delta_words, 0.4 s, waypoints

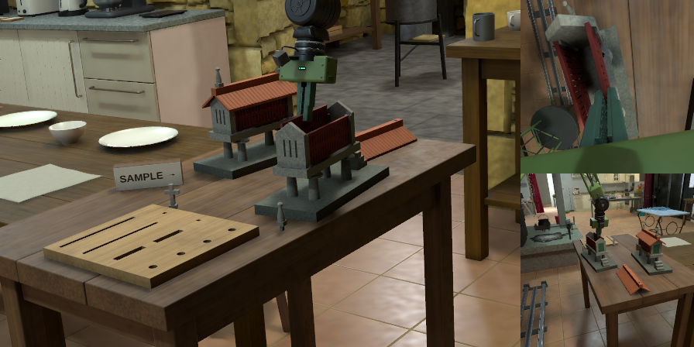R 56 410 1749, -16 96 -24, -84 0 55, 4. Base. Camera 548, -2 28 96, 100 8 0

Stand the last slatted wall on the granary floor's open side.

R down 20 cw 1 close 4 B500500500
